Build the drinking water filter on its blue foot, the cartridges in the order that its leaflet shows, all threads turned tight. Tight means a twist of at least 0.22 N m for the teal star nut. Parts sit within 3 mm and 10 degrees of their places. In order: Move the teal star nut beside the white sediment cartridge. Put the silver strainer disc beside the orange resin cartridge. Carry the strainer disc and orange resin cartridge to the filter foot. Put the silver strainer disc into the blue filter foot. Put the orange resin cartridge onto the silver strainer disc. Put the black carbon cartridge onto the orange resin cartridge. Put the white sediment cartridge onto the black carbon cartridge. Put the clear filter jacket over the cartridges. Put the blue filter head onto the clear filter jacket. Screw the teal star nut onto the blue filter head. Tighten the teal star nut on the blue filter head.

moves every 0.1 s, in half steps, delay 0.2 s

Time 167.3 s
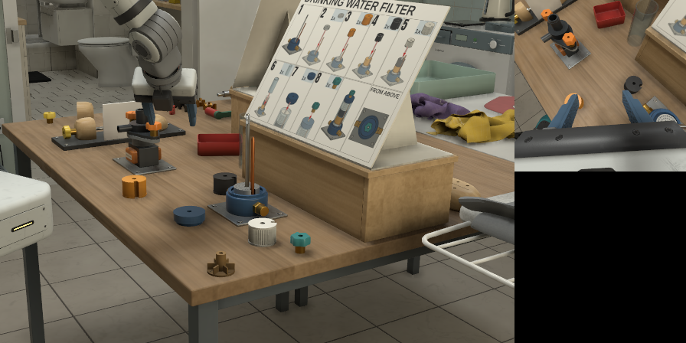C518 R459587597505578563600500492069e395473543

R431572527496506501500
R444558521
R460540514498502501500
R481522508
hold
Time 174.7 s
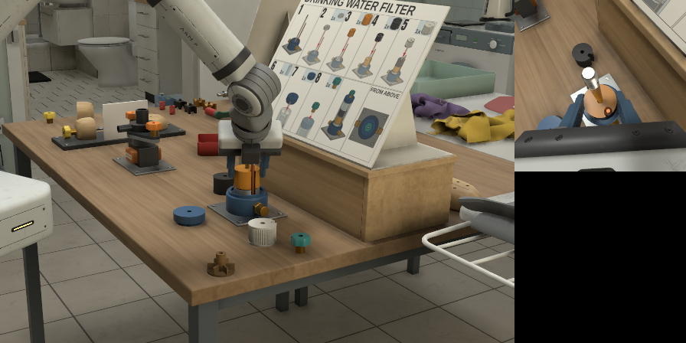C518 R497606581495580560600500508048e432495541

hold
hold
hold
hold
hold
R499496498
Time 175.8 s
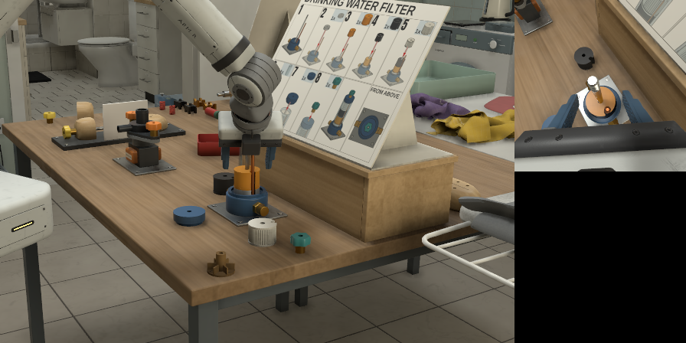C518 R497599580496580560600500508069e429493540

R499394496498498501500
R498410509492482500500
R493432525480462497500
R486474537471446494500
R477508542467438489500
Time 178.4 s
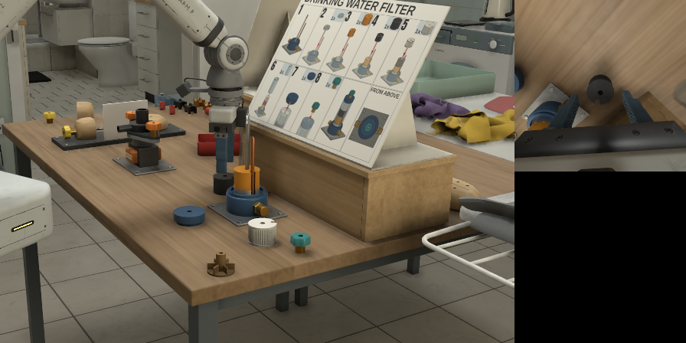C518 R486612610500600500514500599069e423496572

R500516500
hold
hold
R500500500500500500468
R500500500
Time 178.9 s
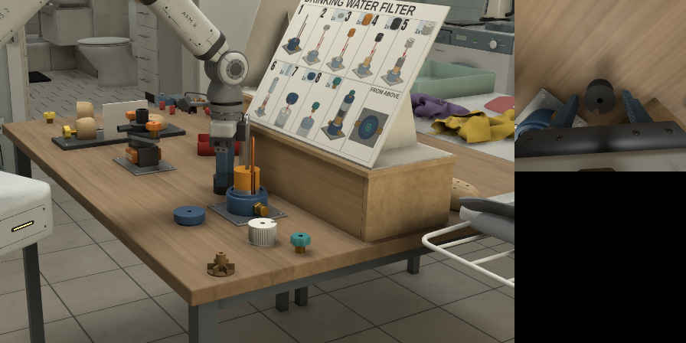C518 R486618610500600500514500599069e425499573

hold
hold
hold
hold
hold
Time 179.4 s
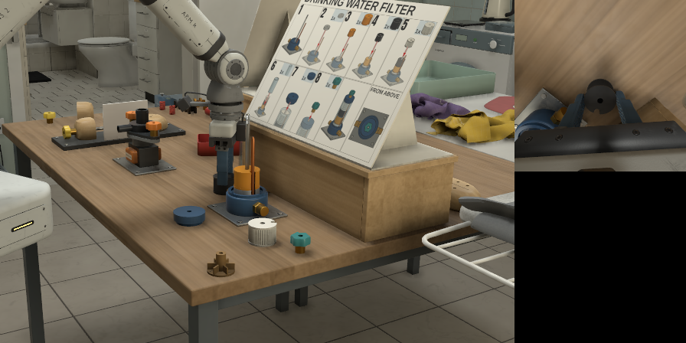C518 R486618610500600500514500599048e425499573

hold
R501476498
R503450495500502500500
R504418486499508498500
R508400479499514498500
R512390471499516496500
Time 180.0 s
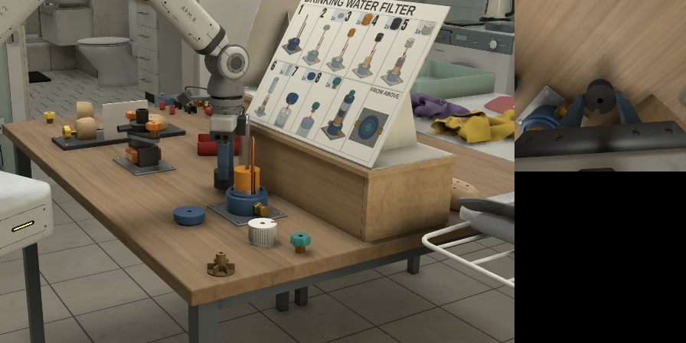C518 R486613609500600500515500599048e423497572

R513390467499518496500
R515390464499518496500
R516388464497520497500
R517392459497522497500
R519402453499526498500
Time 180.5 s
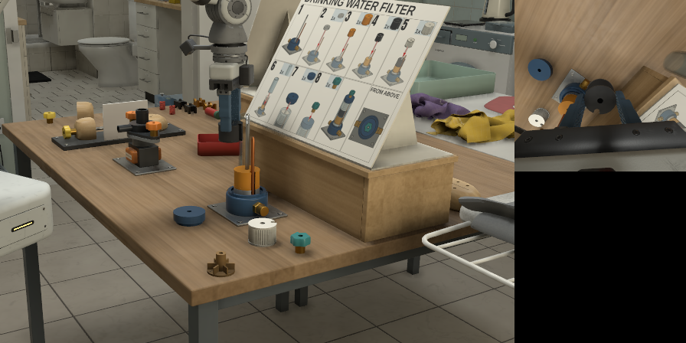C518 R489586602503600500529499596048e414486563

R524434434501532502500
R526470419502538506500
R524500426502534508500
R518510447504526505500
R509508472
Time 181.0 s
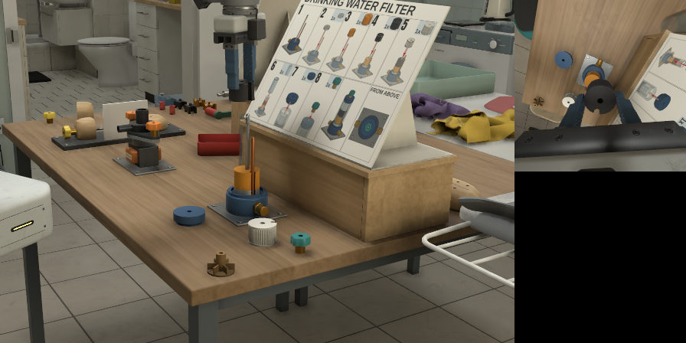C518 R495565587502600499553500585048e410482554

R503504491500504500500
hold
hold
hold
R498506501
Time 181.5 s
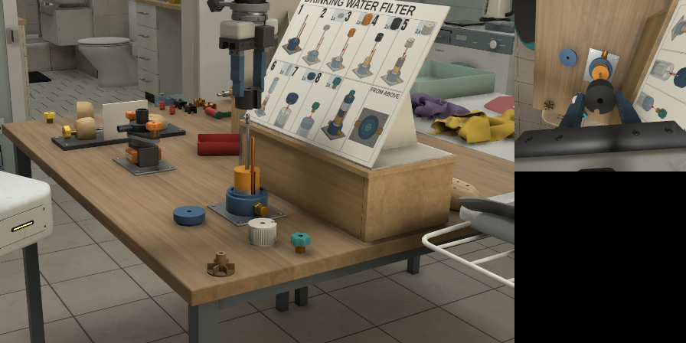C518 R497567579500600500563500578048e412482552

R496514501
R498516501
R501514502
R500512500
R498510501
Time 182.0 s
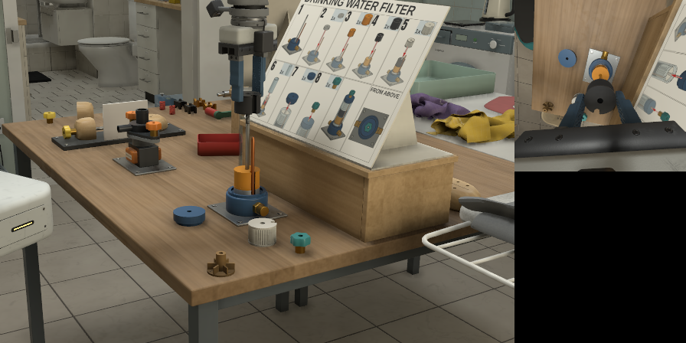C518 R497570580500600500563500578048e413483552

R498506501
R500502500
hold
hold
R500516500
R500536500
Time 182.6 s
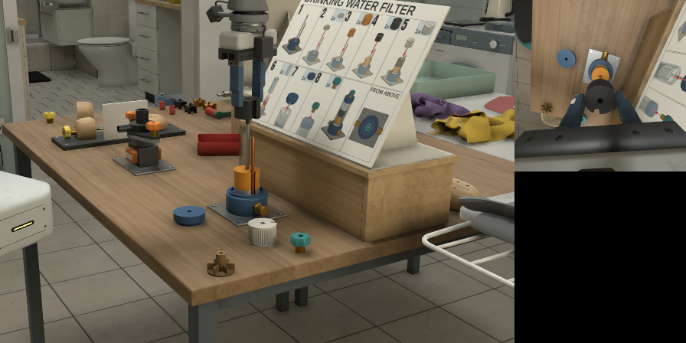C518 R497572580500600500563500578048e413483552

R500554500
R500562500
R500566500
R498566501
R498558501
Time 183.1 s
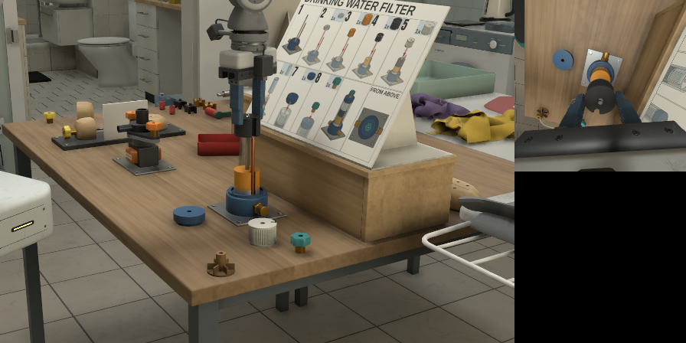C518 R497582580500600500563500578048e416485553

R498544501
R500530500
R500518500
R498510501
hold
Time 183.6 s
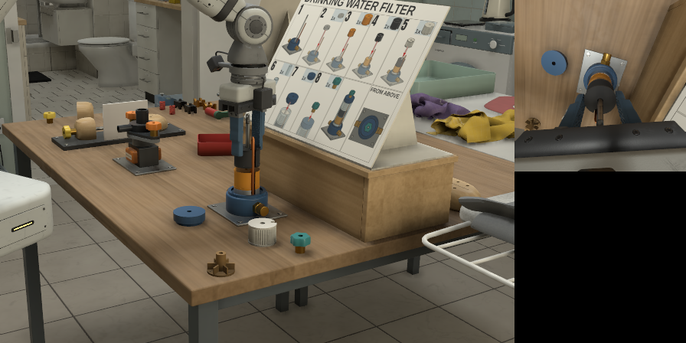C518 R497595580500600500563500578048e421489555

hold
hold
R500498500500500500521
hold
hold
R500500500
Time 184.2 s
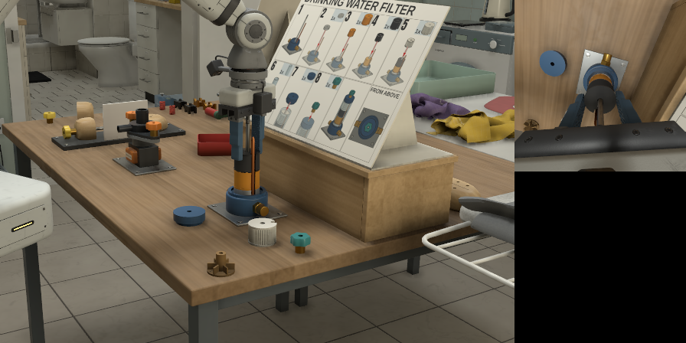C518 R497597580500600500563500578050e422489555

hold
hold
R500488500
R500466500
R500438500
R500412500
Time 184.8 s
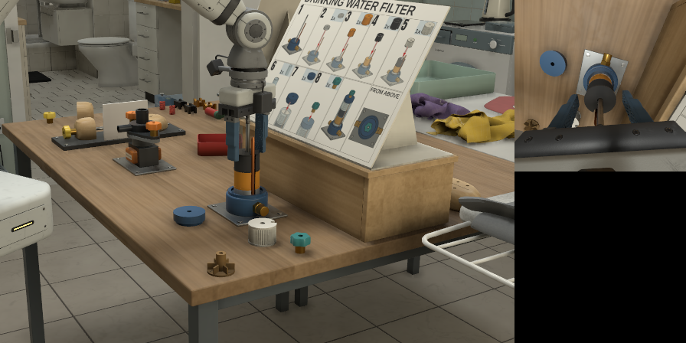C518 R497596580500600500563500578069e421489555

R501402496500488500500
R502410487500464500500
R504434478499444498500
R505462474499430498500
R504482472499424498500
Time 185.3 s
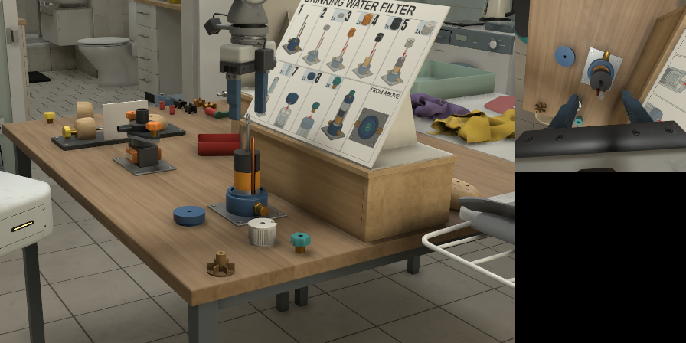C518 R497575579500600500553500585069e414483552

R506490471499422496500
R507492473501420496500
R505492474501420496500
R504496472501422498500
R504500472501422498500
